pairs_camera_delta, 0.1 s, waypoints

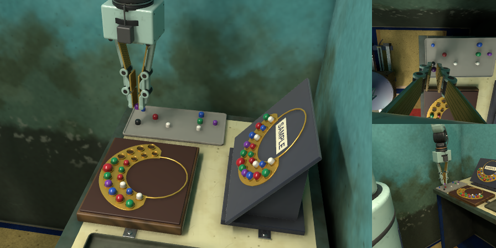R -118 -64 1098, -2 83 56, 96 17 -22, 13. Camera 639, 3 -83 -55

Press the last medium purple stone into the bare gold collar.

position x=-9 y=+31 z=-52 rotation rx=-0.2 ry=+0.1 rz=+0.7 grip=-13
